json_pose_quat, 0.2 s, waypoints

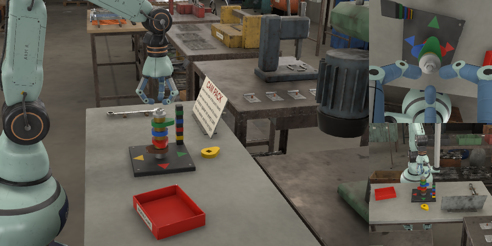R 342 74 199, 0 0 -100, -31 -95 0, 30, tips 0 -23 132, 20 11 132, -20 11 132. Base. Camera 186 -1155 640, 17 91 -38, 98 -19 0
{"arm": {"position": [0.342, 0.074, 0.199], "rotation": [0.000, -0.988, 0.157, -0.002], "gripper": 0.030, "thumb": [0.000, -0.023, 0.132], "index": [0.020, 0.011, 0.132], "middle": [-0.020, 0.011, 0.132]}, "base": [0.000, 0.000, 0.000]}

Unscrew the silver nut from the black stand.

{"arm": {"position": [0.342, 0.075, 0.176], "rotation": [0.002, -0.988, 0.155, -0.004], "gripper": 0.029, "thumb": [0.000, -0.023, 0.133], "middle": [-0.020, 0.012, 0.132]}, "base": [0.000, 0.000, -0.001]}
